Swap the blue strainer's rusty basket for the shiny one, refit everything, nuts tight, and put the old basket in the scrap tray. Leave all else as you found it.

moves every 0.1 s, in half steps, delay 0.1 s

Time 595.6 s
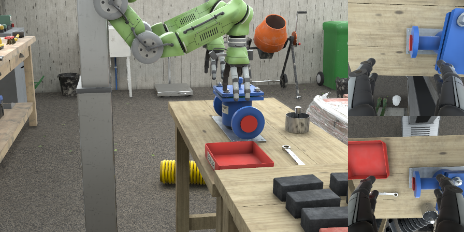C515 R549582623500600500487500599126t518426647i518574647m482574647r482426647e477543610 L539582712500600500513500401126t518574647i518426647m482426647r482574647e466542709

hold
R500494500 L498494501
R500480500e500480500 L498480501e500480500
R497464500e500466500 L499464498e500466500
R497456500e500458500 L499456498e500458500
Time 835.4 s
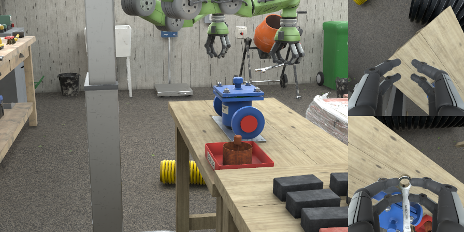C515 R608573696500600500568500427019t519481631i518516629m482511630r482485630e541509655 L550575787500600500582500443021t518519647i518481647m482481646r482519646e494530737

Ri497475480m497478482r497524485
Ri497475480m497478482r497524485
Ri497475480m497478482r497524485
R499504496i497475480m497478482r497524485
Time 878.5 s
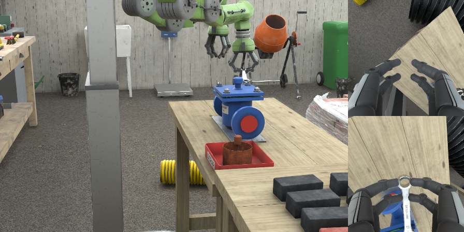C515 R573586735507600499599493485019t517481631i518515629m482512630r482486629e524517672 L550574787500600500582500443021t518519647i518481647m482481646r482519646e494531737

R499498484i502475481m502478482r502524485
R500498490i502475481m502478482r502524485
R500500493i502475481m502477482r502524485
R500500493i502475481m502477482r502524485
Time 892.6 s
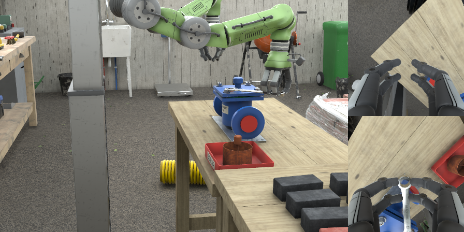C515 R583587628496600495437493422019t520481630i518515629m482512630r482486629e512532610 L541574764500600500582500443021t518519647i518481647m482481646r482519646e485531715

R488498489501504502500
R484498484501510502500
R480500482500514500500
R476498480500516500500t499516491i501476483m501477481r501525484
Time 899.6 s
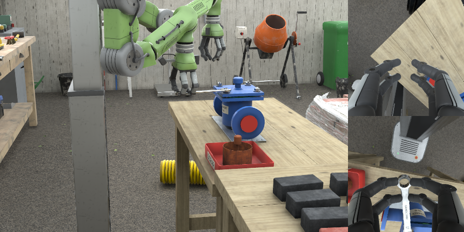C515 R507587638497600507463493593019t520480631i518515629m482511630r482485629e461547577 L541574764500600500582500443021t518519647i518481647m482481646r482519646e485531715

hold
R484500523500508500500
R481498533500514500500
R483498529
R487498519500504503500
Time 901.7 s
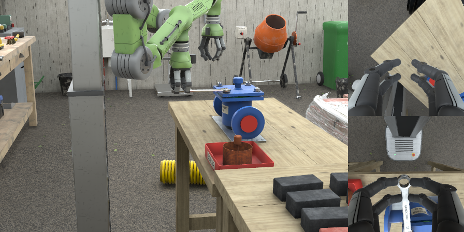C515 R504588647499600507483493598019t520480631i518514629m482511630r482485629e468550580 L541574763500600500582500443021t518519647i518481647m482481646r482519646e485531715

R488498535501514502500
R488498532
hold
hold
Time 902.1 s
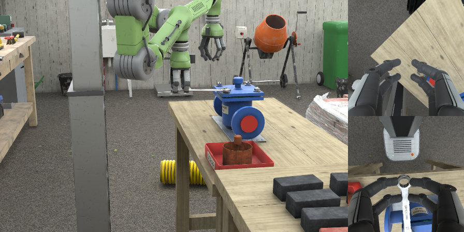C515 R503588650499600508489492599019t520480631i518514629m482511630r482484629e470551581 L541574763500600500582500443021t518519647i518481647m482481646r482519646e485531715

R491498516500500500500
hold
hold
R491496526501508502500
R491496536501514502500
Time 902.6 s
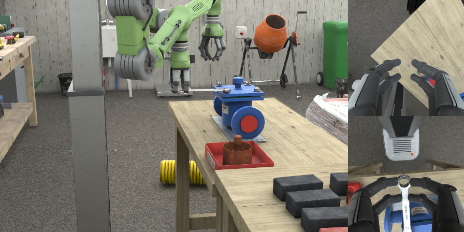C515 R503588650499600507490493599019t520480631i518514629m482511630r482484629e471551582 L541574763500600500582500443021t518519647i518481647m482481646r482519646e485531715

R491498533500512500500
hold
hold
hold
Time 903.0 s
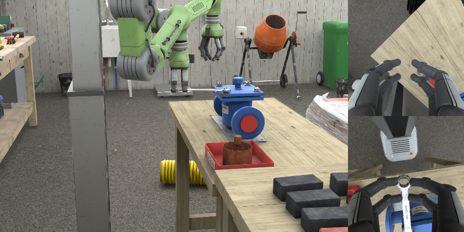C515 R503588652500600507497493600019t520480631i518514629m482511630r482485629e472552583 L541574763500600500582500443021t518519647i518481647m482481646r482519646e485531715

R495496528500506500500
R494496536500512500500
R494496533
R496496525501504502500
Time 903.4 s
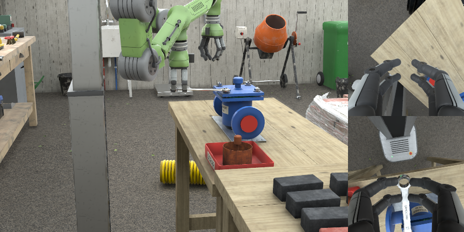C515 R503588655500600507501493600019t520480631i518514629m482511630r482484629e473552586 L541574763500600500582500443021t518519647i518481647m482481646r482519646e485531715

R495496521
hold
hold
R495498528500506500500
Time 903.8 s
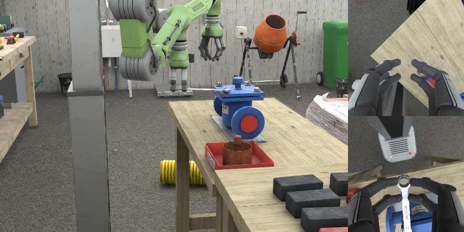C515 R503588655500600508502492600019t520480631i518514629m482511630r482484629e473552586 L541574763500600500582500443021t518519647i518481647m482481646r482519646e485531715

R496498537500512500500
hold
R497496524
hold
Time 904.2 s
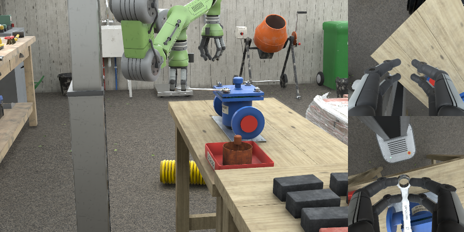C515 R503588657500600507508493599019t520480631i518514629m482511630r482484629e474553588 L541574763500600500582500443021t518519647i518481647m482481646r482519646e485531715

R497496519
R495496521500502500500
R498496528500506500500
R498496536501510502500
hold
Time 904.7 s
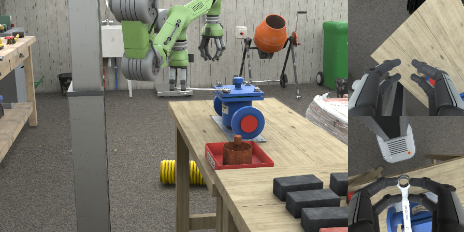C515 R503588658500600507510493599019t520478631i518513629m482510630r482483629e475553589 L541574763500600500582500443021t518519647i518481647m482481646r482519646e485531715

R497496531
hold
hold
R497494517500496500500
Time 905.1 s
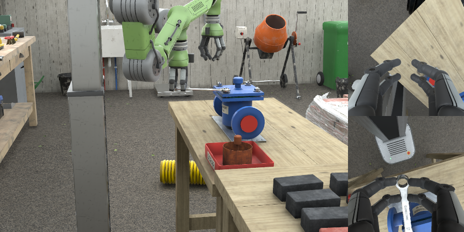C515 R503588658500600507512493599019t520477631i518512629m482509630r482483629e475553589 L541573763500600500582500443021t518519647i518481647m482481646r482519646e485531715

R497494502502492499500
R494496492500488500500
R494498485500488500500
R490498485500492500500
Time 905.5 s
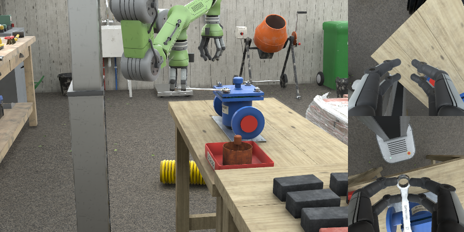C515 R503587657500600507505493600019t520480631i518514629m482510630r482484629e473552586 L541574765500600500582500443021t518519647i518481647m482481646r482519646e485531715

R483498490i500477484
R477498492
R475498493
R477496494
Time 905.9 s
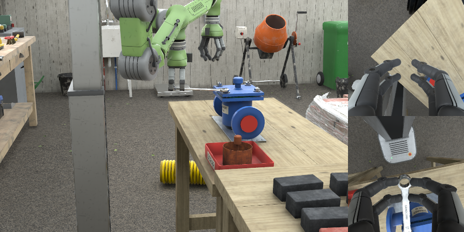C515 R500587654499600508503492600019t520481631i518515629m482511630r482485629e473552583 L541574764500600500582500443021t518519647i518481647m482481646r482519646e485531715

R479496495
R488498496499500498500
hold
hold
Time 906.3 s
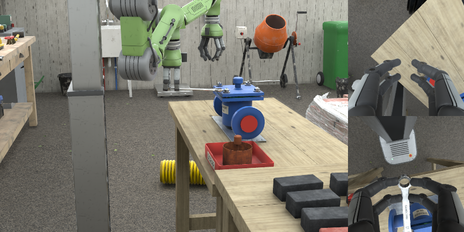C515 R497587653500600507503493600019t520481631i518515629m482511630r482485629e473552581 L541574764500600500582500443021t518519647i518481647m482481646r482519646e485531715

hold
hold
hold
R498498501
hold
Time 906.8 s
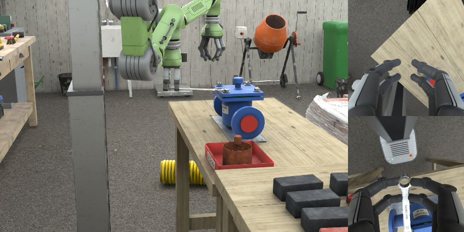C515 R497587654500600507503493600019t520481631i518515629m482511630r482485629e473552581 L541574764500600500582500443021t518519647i518481647m482481646r482519646e485531715

hold
R499500498
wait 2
R497480500
R500462497500496497500
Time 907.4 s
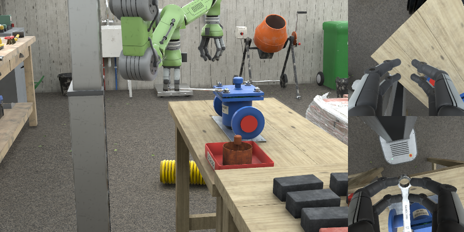C515 R497587654500600507503493600019t520481631i518515629m482511630r482485629e473551582 L541574764500600500582500443021t518519647i518481647m482481646r482519646e485531715

R517454486500476497500
R538456474500454500500
R556472461500432500500
R566488454499416498500
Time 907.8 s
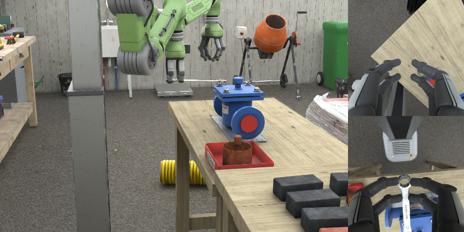C515 R502577650498600507480492598019t520481631i518515629m482511630r482485629e470545583 L541574764500600500582500443021t518519647i518481647m482481646r482519646e485531715

R571498451500408497500
R571502451500408497500
R562518459499420496500
R549534468499436496500e497484519 Le500502500
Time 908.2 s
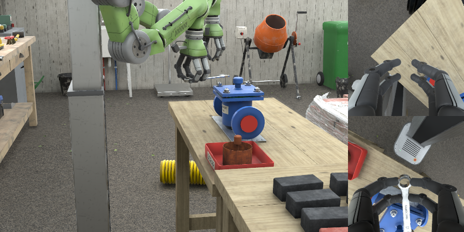C515 R517578640494600505425492565019t520481631i518515629m482511630r482485629e466538589 L541574764500600500582500443021t518519647i518481647m482481646r482519646e485531715

R528540481500462497500
R509538491
R500526500
R498512504
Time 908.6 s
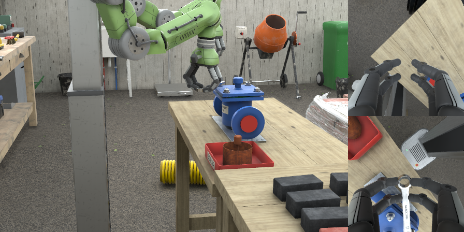C515 R522586637493600503412492547019t520481631i518515629m482511630r482485629e466539590 L541574764500600500582500443021t518519647i518481647m482481646r482519646e485531715

hold
Rt498517490i500476483m500478481
hold
hold
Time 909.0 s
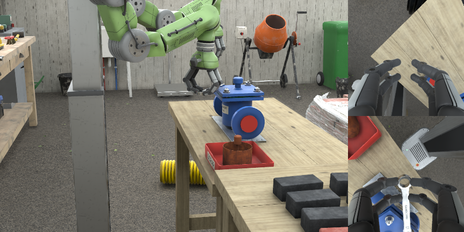C515 R522587638494600503412493547019t518481631i518515629m482511630r482485629e466539590 L541574764500600500582500443021t518519647i518481647m482481646r482519646e485531715

R500500507
R503500515
R502500513500498500500
R499498508
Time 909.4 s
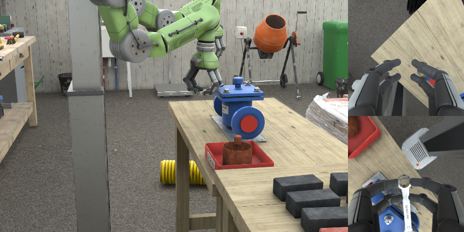C515 R523587640494600503412493547019t517481631i518515629m482512630r482486629e468540591 L541574764500600500582500443021t518519647i518481647m482481646r482519646e485531715

R499498506
R499498506502500499500
R495498503
R493498505
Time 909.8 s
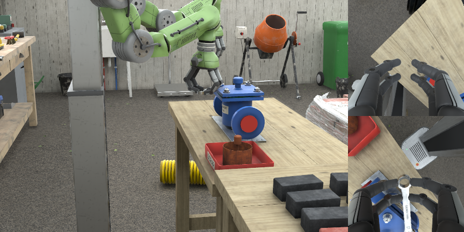C515 R523587641494600503412493547019t517481631i518515629m482512630r482485629e468540591 L541574764500600500582500443021t518519647i518481647m482481646r482519646e485531715

R489498508502502499500
R481498511502506499500
R475498513500512500500
R473498514500514500500
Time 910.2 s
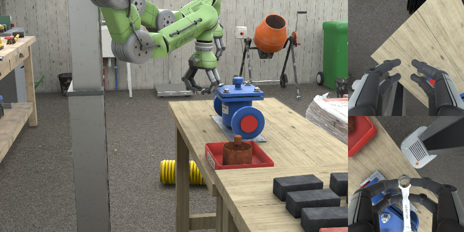C515 R520587642494600504414493551019t517481631i518515629m482512630r482485629e468541589 L541574764500600500582500443021t518519647i518481647m482481646r482519646e485531715

R476498514503516500500
R479498512503512500500
R495498506500500500500t502517490i499475482m499477481r499524484
R507498500500492500500i499476482m499477481r499524484
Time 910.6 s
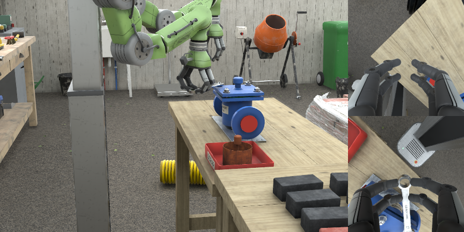C515 R516587645494600504420493560019t517481631i518515629m482512630r482485629e468541588 L541574764500600500582500443021t518519647i518481647m482481646r482519646e485531715

R509498499502492499500i499476483m499477481r499524484
Rt500516491i499476483m499477481r499524484
Ri499475482m499477481r498524484
Ri499475482m499477481r498524484
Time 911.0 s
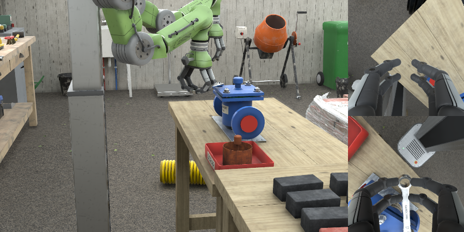C515 R518587645494600504418493557019t519481631i518516629m482512630r482485629e469541589 L541574764500600500582500443021t518519647i518481647m482481646r482519646e485531715

R500498500i499475482m498477481r498524484
R504500502502496499500i498475482m498477481r498524484
R506500505502494499500i498475482m498477481r498524484
R504500509i498475482m498477481r498524484
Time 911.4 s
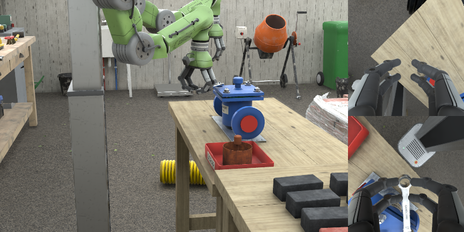C515 R519587646494600504417493555019t519481631i518516629m482512630r482485629e469541590 L541574764500600500582500443021t518519647i518481647m482481646r482519646e485531715

R498500514500502500500i498476482m498477481r498524484
R488502514500510500500i498476482m498477481r498524484
R480502514502514499500i498475482m498477481r498524484
R474500516502514499500i498475482m498477482r498524485
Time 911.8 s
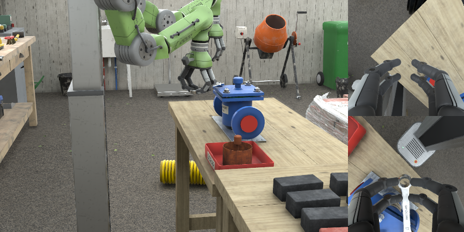C515 R517588648495600504420493559019t519481631i518515629m482511630r482485629e470542590 L541574764500600500582500443021t518519647i518481647m482481646r482519646e485531715

R469498519501514502500i498476483m498478482r498525485
R473498517i498477483m498478482r498525485
R478498513t499519488i500478485m500479483r500526484
R479498512
